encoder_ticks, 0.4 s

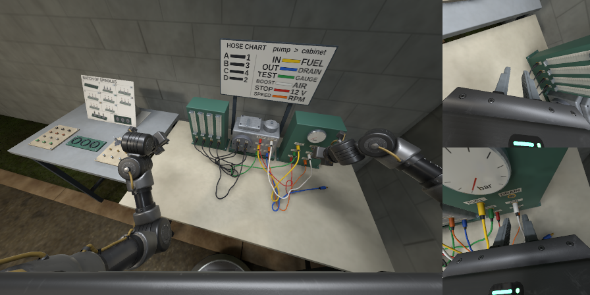R joints 48 61 -52 106 -67 -44 128, 569 -457 166, 56 -15 -81, -25 -97 0, 25. L joints 21 -6 13 116 -22 -94 45, 603 275 212, 67 1 -74, 46 -79 40, 25. Torso joints 874. Base. Head 0 48. Camera 128 0 719, 67 0 -74, 0 -100 0
2597,2747,1459,3249,1290,1550,3501,25,2288,1975,2197,3370,1801,973,2557,25,874,0,0,2048,2049,2595

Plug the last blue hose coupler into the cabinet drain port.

2603,2749,1461,3260,1268,1552,3522,25,2288,1974,2198,3371,1802,972,2555,25,874,0,0,2048,2049,2594
